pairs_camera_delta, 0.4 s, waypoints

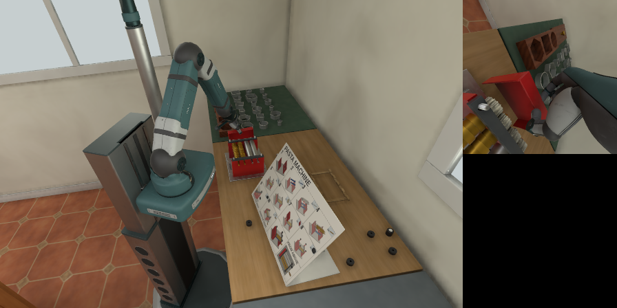R 49 -122 1340, 55 65 52, -19 -52 84, 10, tips 18 29 107, 18 64 108, 6 45 63. Base. Camera 865, -8 -78 -62

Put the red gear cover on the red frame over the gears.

position x=-1 y=+16 z=-20 rotation rx=-0.6 ry=+0.7 rz=+0.4 grip=-10 thumb thumb_x=-2 thumb_y=+5 thumb_z=-3 index index_x=+2 index_y=-10 index_z=-6 middle middle_x=+0 middle_y=+0 middle_z=+0 | base forward=+0 left=+0 turn_left=+0.0
